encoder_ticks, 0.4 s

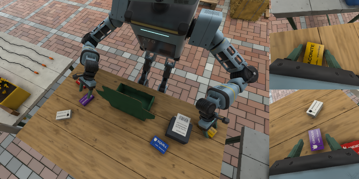R joints 66 48 -45 112 -153 84 59, 583 -313 81, 62 -16 -77, -24 -97 0, 76. L joints 43 63 -29 113 -152 97 98, 452 503 21, 23 53 -82, 92 -39 0, 76. Torso joints 417. Base. Camera 768 209 828, -41 -26 -87, -44 89 -6
2794,2594,1538,3320,312,2999,2721,76,2533,2764,1713,3333,314,3149,3163,76,417,0,0,2048

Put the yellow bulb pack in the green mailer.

2793,2594,1538,3320,312,2998,2721,76,2532,2764,1714,3333,314,3149,3162,53,417,0,0,2048
